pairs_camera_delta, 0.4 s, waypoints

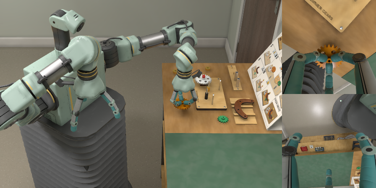R -156 60 1288, 1 78 63, 59 -51 62, 142, tips 0 -82 147, 71 41 147, -71 41 147. L 175 40 1733, 1 78 63, 93 23 -30, 11, tips 0 14 132, 12 -6 132, -12 -6 132. Base. Camera 1163, -1 -78 -63

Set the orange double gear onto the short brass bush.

R: position x=+0 y=-1 z=+1 rotation rx=+0.0 ry=+0.0 rz=-0.1 | L: position x=+120 y=-120 z=+56 rotation rx=+0.2 ry=+10.4 rz=+8.6 grip=-11 thumb thumb_x=+0 thumb_y=-2 thumb_z=-2 index index_x=-5 index_y=+2 index_z=-3 middle middle_x=+5 middle_y=+3 middle_z=-3 | base forward=+0 left=+0 turn_left=+0.0
